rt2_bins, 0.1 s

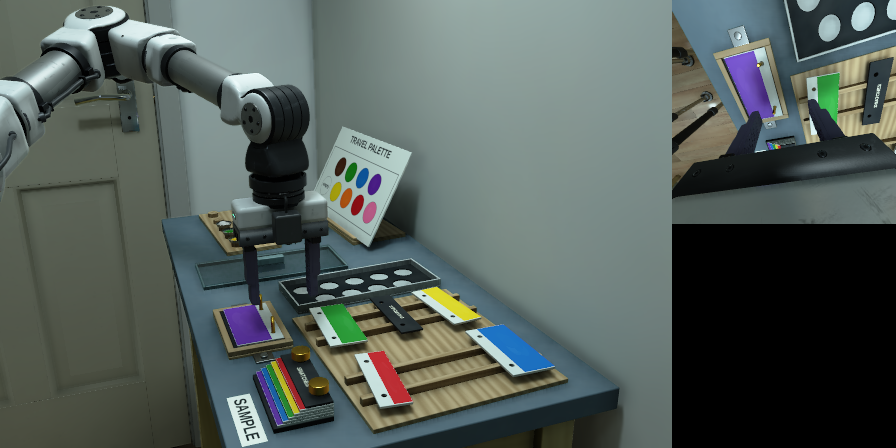R 600 10 66, 0 1 -100, 100 5 0, 65. Base. Camera 460 -749 407, 26 91 -31, 96 -28 -2

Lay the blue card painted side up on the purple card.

0 143 119 128 128 128 128 104 128 128 128
